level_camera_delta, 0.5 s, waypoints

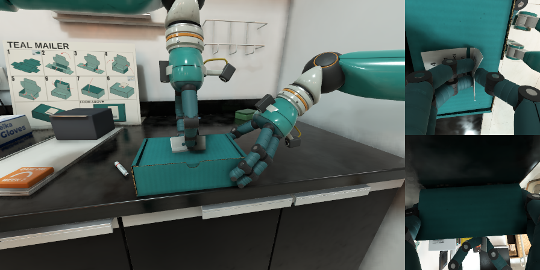R 55 154 289, -73 67 -13, 17 -1 -98, 111, tips 0 -67 147, 12 60 149, -12 63 148. L -23 110 265, 3 99 -16, 16 -16 -97, 0, tips 0 9 139, 12 -6 142, -12 -5 142. Base. Head -3 20. Camera 181, 0 34 94, 100 0 0

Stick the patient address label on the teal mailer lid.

R500500500501500500485t500521504i500473502m500487503 L501502495502500501542t500525509i500479504m500479505 B500500500
